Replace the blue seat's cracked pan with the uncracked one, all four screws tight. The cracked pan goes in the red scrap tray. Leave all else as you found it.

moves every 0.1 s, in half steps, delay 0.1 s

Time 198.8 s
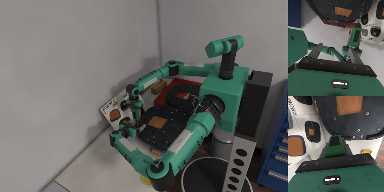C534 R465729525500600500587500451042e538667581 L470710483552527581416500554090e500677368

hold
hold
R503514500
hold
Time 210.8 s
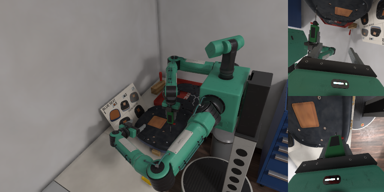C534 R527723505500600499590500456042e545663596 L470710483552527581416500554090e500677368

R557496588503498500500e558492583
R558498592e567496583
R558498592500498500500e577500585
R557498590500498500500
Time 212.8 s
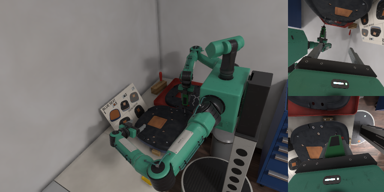C534 R561728556501600500592500460042e596666641 L470710483552527581416500554090e500677368

hold
hold
R501514501
hold
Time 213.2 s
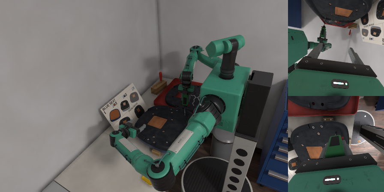C534 R561728556501600501592500461042e596666641 L470710483552527581416500554090e500677368

hold
R501514501
hold
hold
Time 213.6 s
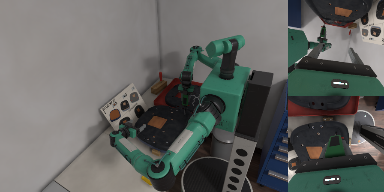C534 R561729556501600500592500461042e596667641 L470710483552527581416500554090e500677368

R501514501
hold
hold
hold
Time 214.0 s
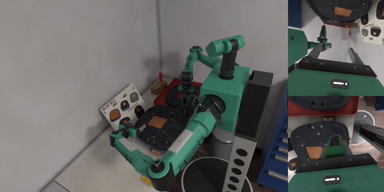C534 R561729556501600500592499461042e596667641 L470710483552527581416500554090e500677368

R501512501
R501512501
R503512500
R503512500
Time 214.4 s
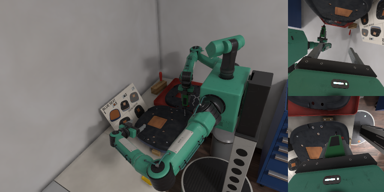C534 R561729556501600500592499460042e596667641 L470710483552527581416500554090e500677368

R501512501
R501512501
hold
hold
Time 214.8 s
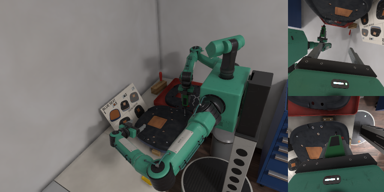C534 R561730556501600501592500462042e595667641 L470710483552527581416500554090e500677368

R501512501
hold
R501514501
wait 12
R501506501
R501500501
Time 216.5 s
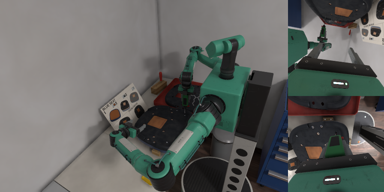C534 R561730556501600501592500462042e595667641 L470710483552527581416500554090e500677368

R501500501499498501500
R503498500499492501500
R503492500
R503486500
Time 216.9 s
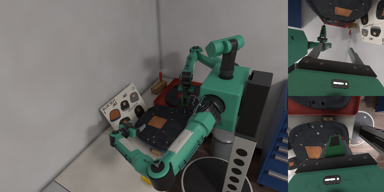C534 R561730557501600500594499465042e596667642 L470710483552527581416500554090e500677368

hold
R503494500
hold
hold
R500468500501506501500 L518498530
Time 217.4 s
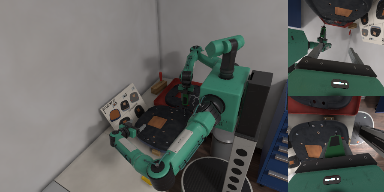C534 R560728556500600500594500465042e596666642 L470710483552527581416500554090e500677368

R490442501500512500500 L537498562
R463442506500512500500 L548498582
R434454510499510501500 L554498593
R415460511499508501500e470476485 L555500597e459532550
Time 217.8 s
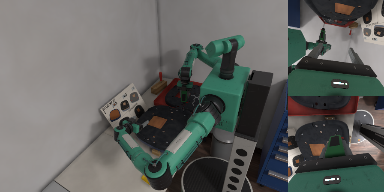C534 R557719557500600500591500459042e595661641 L476710494552527581416500554090e496681372

R415464511500508500500e466480483 L555498597
R417462510500510500500e465482482 L557496599
R417462510500510503500e463482477 L558498597
R415464511501508501500e460482475 L557500599
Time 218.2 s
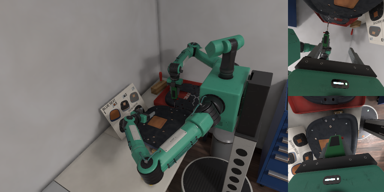C534 R535711560501600500588499452042e586655636 L489710518552527581416500554090e486689387

R418464511500508500500e460486475 L557498599
R425468510499508501500e465488476 L557498599
R441474509500506503500 L557498596
R469484506501504501500 L551498585
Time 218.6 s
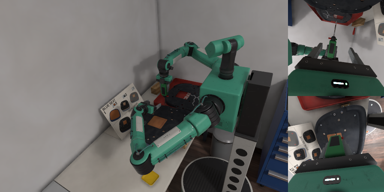C534 R517704562500600500585499447042e578652631 L501710540552526581416500554090e476694405

R493492501 L541498569
L526498540
L510498513
hold
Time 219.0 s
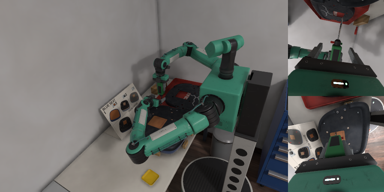C534 R514703563500600500584500446042e577652630 L508710552552527581416500554090e473695415

hold
hold
hold
L501500501
hold
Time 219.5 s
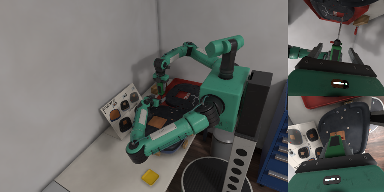C534 R514703563500600500584500446042e577652630 L508710552552527581416500554090e473695415

hold
L503498500
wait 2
L514504528e490498533
L527508555e483498562
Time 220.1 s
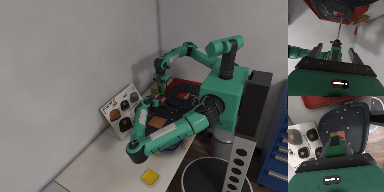C534 R514703563500600500584500446042e577652630 L508710553552527581416500554090e473695415

L530510564e485502569
L527510555
L511504540
L494500525
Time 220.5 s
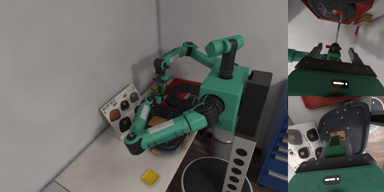C534 R514703563500600500584500446042e577652630 L513713566552527581416500554090e470695428

L483498517
L480500514
L486498509
L499498499
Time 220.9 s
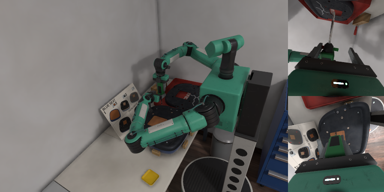C534 R514703563500600501584501446042e577652630 L510713569552527581416500554090e470697433

L501492470
L500488441e506490443
L489486424e511492426
L480484427500500500500e515496431
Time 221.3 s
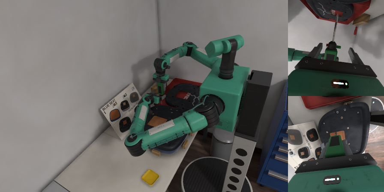C534 R515703563500600500584500446042e578652630 L509712561552527581416500554090e471695426

L489490455
L497496486
hold
hold
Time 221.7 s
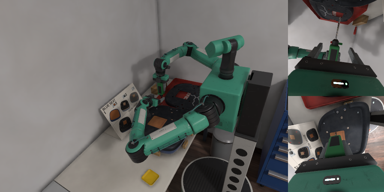C534 R514703563500600500584500446042e578652630 L506710553552527581416500554090e473694416

R500500528 L493498467
R500504559 L481498434
R500508585500502500500 L474498412e531494418
R499510600 L473498408e535488414
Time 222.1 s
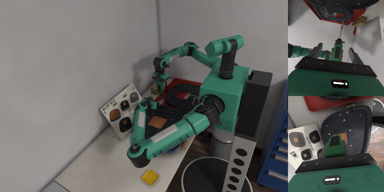C534 R514705574500600500584500446042e584654635 L502710541552527581416500554090e477694404

R497512610500504500500 L474498412e537486421
R497512607 L477498427
R497512607500502500500 L487498456
R497512607500502500500
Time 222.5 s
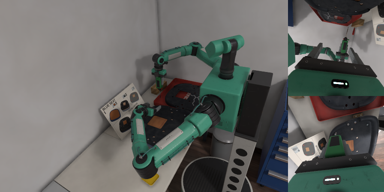C534 R513708595500600500583500444042e592657639 L497710526551527581415500553090e483691391

R496512609e534508514
R496510609501502501500e527502510
R496510606501504501500
R497510605
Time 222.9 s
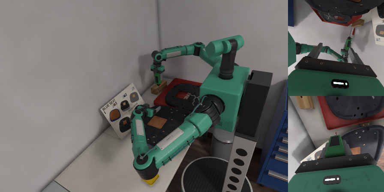C534 R511712621500600499582500442042e602660643 L497710526552527581416500554090e484691390

R497510605500502500500
R496510606
R497512605500502500500e490506499
R497512605e489506497
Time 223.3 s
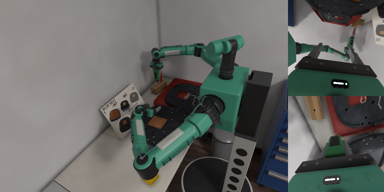C534 R510715645500600499581499441042e603662644 L497710526552527581416500554090e484691390

R495510605501504501500e480508494
R495510602e469508492
R496512603e462504487
R495510602500502500500
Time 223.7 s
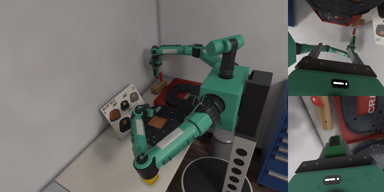C534 R509718665500600499580500440042e601663643 L497710526552527581416500554090e484691390

R495508588
R496506566
R499500535
R500496508
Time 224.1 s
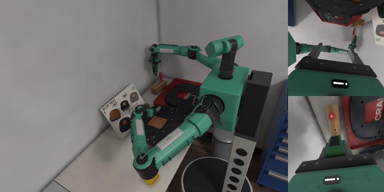C534 R508721684500600499579499439042e592665640 L497710526552527581416500554090e484691390

L503498497
hold
R501496496500502500500
hold
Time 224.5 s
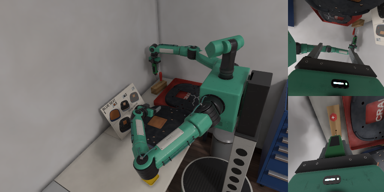C534 R508721684500600500579500439042e590665639 L497710526552527581416500554090e484691390

hold
L501498496
hold
hold
hold
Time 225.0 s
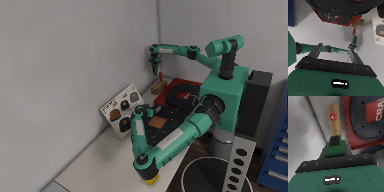C534 R508721684500600500579500439042e590665639 L497710526552527581416500554090e484691389

R501520499
R501544501
R503548500
R501534499
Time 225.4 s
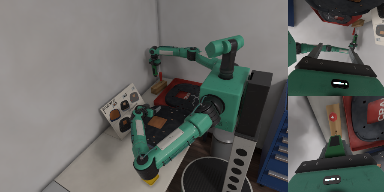C534 R508728684500600500579500439042e590669639 L497710526552527581416500554090e484691389

R503524497
R503516497
R503508497
hold
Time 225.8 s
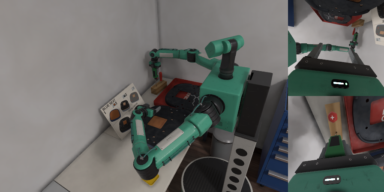C534 R508733684500600500579500439042e590671639 L497710526552527581416500554090e484691389

hold
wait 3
R501494496
R501492496
hold
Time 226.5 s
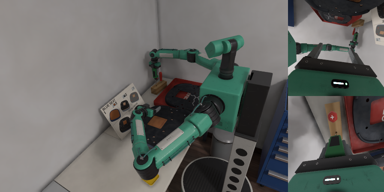C534 R508733684500600500579500439042e590671639 L497710526552527581416500554090e484691389

hold
hold
R503524497
R503552497e486522492
R501566499
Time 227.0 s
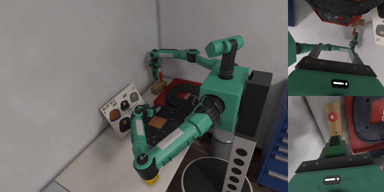C534 R508737683500600500579500439042e589674638 L497710526552527581416500554090e484691389

R501560499500500500530
R503534497
R503510497
R504498499501500501500
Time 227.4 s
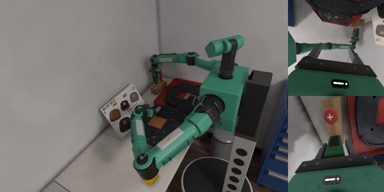C534 R508747683500600500579500439072e588678637 L497710526552527581416500554090e484691390

hold
hold
R501492499
R501468499
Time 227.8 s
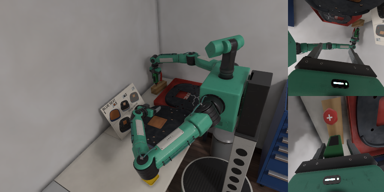C534 R508747684500600500579500439072e588678638 L497710526552527581416500554090e484691390

R503438497
R504414499
R504406499
R503412497e492456497 Le497502506
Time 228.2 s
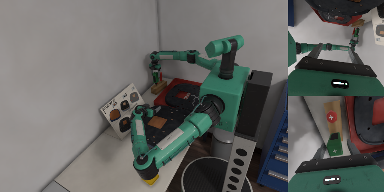C534 R508736684500600500579500439072e590673639 L497710526552527581416500554090e484691390

R503428497
R501456499
hold
hold
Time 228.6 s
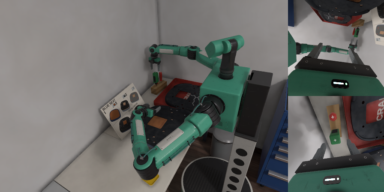C534 R508721683500600500579500439072e590665639 L497710526552527581416500554090e484691390

R504500499
hold
hold
hold
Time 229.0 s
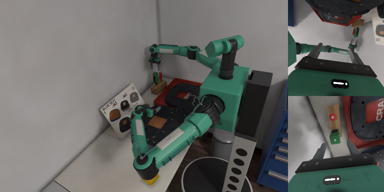C534 R508721684500600500579500439072e591665639 L497710526552527581416500554090e484691390

hold
hold
hold
hold
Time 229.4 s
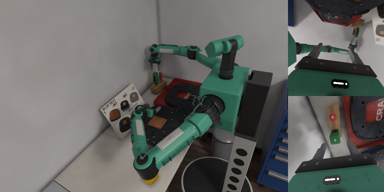C534 R508721684500600500579500439072e591665639 L497710526552527581416500554090e484691390

hold
hold
